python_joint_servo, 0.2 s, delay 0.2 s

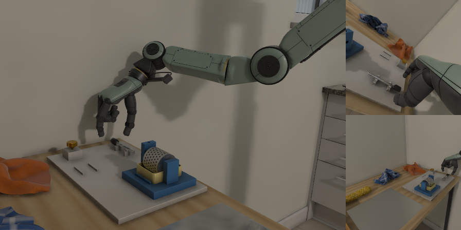R joints 50 38 58 36 -72 -59, 621 -448 64, 11 1 -99, 99 9 11, 39, tips 20 16 149, 19 97 150, 8 53 90, -13 49 79. Torso joints 682. Camera 941 472 378, -47 -84 -26, -88 48 5
arm.servo_j([0.881, 0.664, 1.013, 0.635, -1.261, -1.035])
arm.gripper.move(0.039)
arm.move_thumb(0.020, 0.016, 0.149)
arm.move_index(0.019, 0.097, 0.150)
arm.move_middle(0.008, 0.053, 0.090)
arm.move_ring(-0.013, 0.049, 0.079)
torso.move(0.682)

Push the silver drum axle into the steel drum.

arm.servo_j([0.879, 0.667, 0.933, 0.651, -1.197, -1.085])
arm.gripper.move(0.021)
arm.move_thumb(0.019, 0.029, 0.149)
arm.move_index(0.020, 0.084, 0.150)
